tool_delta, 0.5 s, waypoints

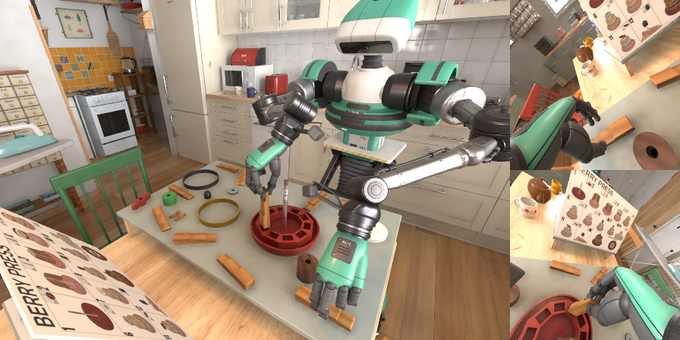R 16 328 521, 3 100 2, -94 3 -34, 3, tips 14 35 124, 23 53 126, 5 54 125, -10 42 56, -22 42 51. L 129 435 304, 0 100 0, 57 0 82, 35, tips 15 -21 125, 24 -72 126, 6 -72 126, -10 -40 66, -21 -39 59. Base. Camera 595, -1 45 89, 100 3 0

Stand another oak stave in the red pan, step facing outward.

R497498502495503506497t502523491i498488496m500490495r500499501l500500500 L500500500500500500499t500500500i500501500m500501500r500500500l500500500 B500500500
